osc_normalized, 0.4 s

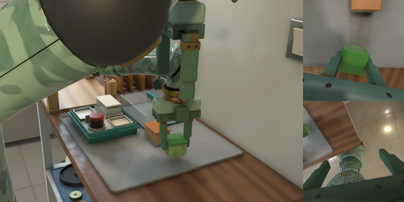R 441 -140 322, 0 0 -100, 0 -100 0, 110. L 537 113 59, 0 -1 -100, 100 3 0, 50. Base. Camera 265 -656 503, 24 89 -38, 97 -26 1

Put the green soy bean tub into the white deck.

[0.000, 0.000, 0.000, 0.000, 0.000, 0.000, -1.00, -0.215, 0.402, 0.181, -0.008, 0.004, 0.108, 0.16, 0.000, 0.000, 0.000]
